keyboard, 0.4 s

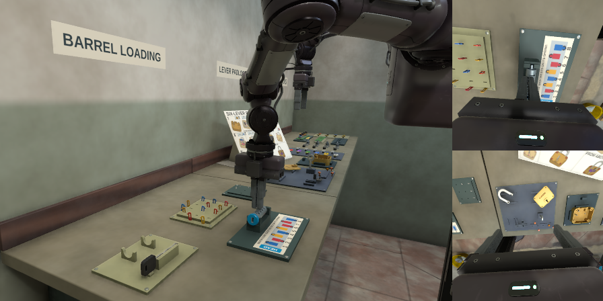R 294 38 1158, 0 100 0, 43 0 90, 110. L 84 261 680, 0 100 0, 90 0 -44, 2. Base. Camera 325, 0 19 98, 100 -3 0

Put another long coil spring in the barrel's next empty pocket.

L> z11
